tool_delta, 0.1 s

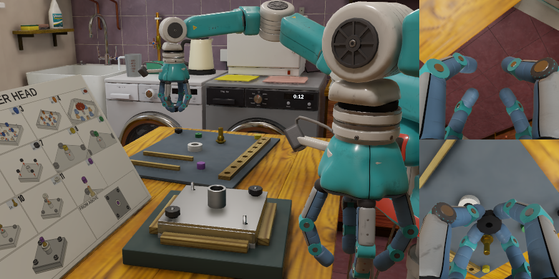R -101 252 1236, 0 100 0, 39 1 92, 18, tips 0 -15 122, 15 0 122, 0 16 122, -16 0 122. L 144 238 402, 0 100 0, 16 0 99, 39, tips 0 26 123, 26 0 123, 0 -26 123, -26 0 123. Base. Camera 383, 0 27 96, 100 1 0

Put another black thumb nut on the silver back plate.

R468457500500500491485t500515491i478500487m500477486r523500486 L500500500500500500501i500500500m500500500r500500500 B500500500
